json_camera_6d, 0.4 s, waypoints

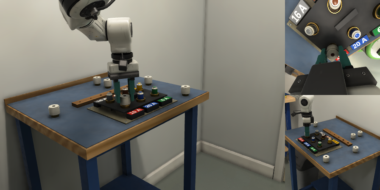R -60 9 945, 4 94 33, 96 -13 24, 36. Base. Camera 373, -3 -95 -32
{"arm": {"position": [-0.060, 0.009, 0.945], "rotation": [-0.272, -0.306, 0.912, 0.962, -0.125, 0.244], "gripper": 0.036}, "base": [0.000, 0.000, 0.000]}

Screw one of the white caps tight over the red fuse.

{"arm": {"position": [-0.060, 0.009, 0.946], "rotation": [0.604, -0.281, 0.746, 0.796, 0.167, -0.582], "gripper": 0.025}, "base": [0.000, 0.000, 0.000]}
